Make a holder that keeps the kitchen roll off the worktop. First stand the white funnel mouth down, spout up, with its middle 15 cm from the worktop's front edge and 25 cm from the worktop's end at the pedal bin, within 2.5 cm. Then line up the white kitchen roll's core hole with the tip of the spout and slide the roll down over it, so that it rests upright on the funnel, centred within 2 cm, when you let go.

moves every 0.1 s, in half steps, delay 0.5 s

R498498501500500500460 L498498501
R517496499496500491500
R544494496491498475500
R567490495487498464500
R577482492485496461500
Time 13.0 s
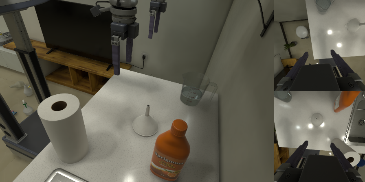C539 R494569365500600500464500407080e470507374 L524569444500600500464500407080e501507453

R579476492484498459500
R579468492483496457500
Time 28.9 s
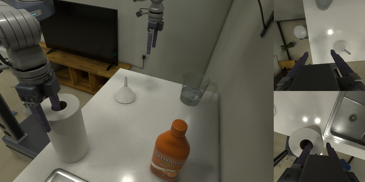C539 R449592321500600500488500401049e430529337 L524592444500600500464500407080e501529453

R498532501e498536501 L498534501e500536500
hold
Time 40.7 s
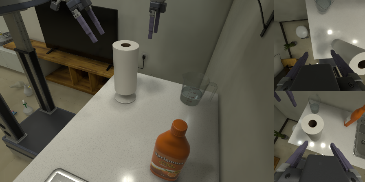C539 R468561405551586493488500401080e412507414 L524570444500600500464500407080e501507453

hold
hold
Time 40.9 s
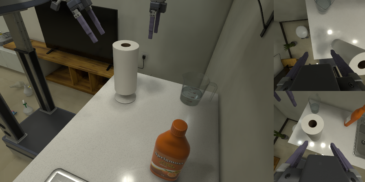C539 R468561405550586493488500401080e412507414 L524570444500600500464500407080e501507453

hold
hold
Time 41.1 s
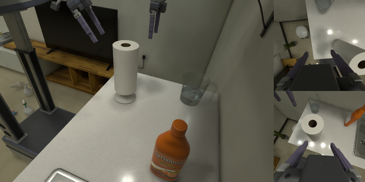C539 R468561405550586493488500401080e412507414 L524570444500600500464500407080e501507453

hold
hold
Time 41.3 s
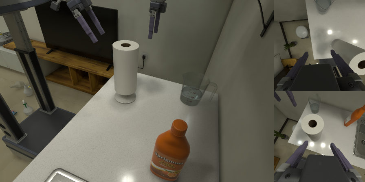C539 R468561405550586493488500401080e412507414 L524570444500600500464500407080e501507453

hold
hold
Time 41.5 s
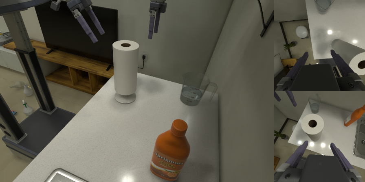C539 R468561405550586493488500401080e412507414 L524570444500600500464500407080e501507453

done
